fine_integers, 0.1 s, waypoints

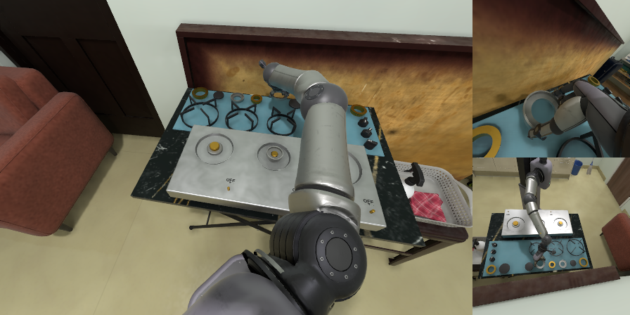R 517 -642 785, 38 -15 -91, -37 -93 0, 50, tips 12 -3 105, 13 81 106, 5 37 54, -8 34 48. Base. Head -40 55. Camera 107 -49 1293, 44 -37 -82, -64 -77 0
51726,-64158,78462,29486,-5676,6232,5006,1231,-349,10458,1254,8129,10610,525,3705,5360,-809,3398,4839,0,0,0,-6983,9601

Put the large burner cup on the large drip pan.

45169,-61827,83258,28941,-7210,6118,3580,1361,1583,10576,1282,6331,10814,525,3787,5303,-808,3481,4774,-29,-23,0,-6960,9602
